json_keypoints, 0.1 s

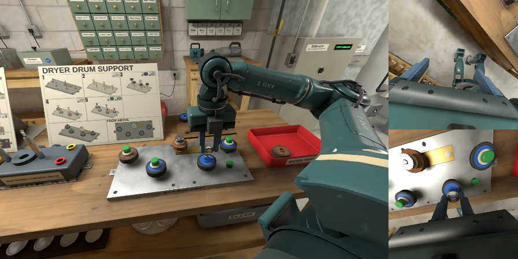R 339 -282 104, -1 0 -100, -46 -89 0, 29. L 310 271 302, 0 1 -100, 0 -100 -1, 110. Base. Head -37 34. Camera 100 -53 389, 66 -49 -56, -60 -80 0
{"right": {"points": [339.7, -281.9, 223.7, 350.1, -260.5, 103.6, 327.6, -303.6, 103.8]}, "left": {"points": [309.9, 270.4, 421.7, 309.6, 206.3, 301.3, 309.5, 336.3, 302.2]}, "base": [0.0, 0.0, 0.000], "head": [-0.640, 0.600]}

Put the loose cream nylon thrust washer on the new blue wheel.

{"right": {"points": [341.9, -280.1, 219.7, 345.9, -271.3, 99.7, 336.6, -289.0, 99.7]}, "left": {"points": [309.7, 270.3, 421.9, 309.4, 206.1, 301.4, 309.4, 336.1, 302.3]}, "base": [-0.1, 0.0, 0.000], "head": [-0.638, 0.600]}
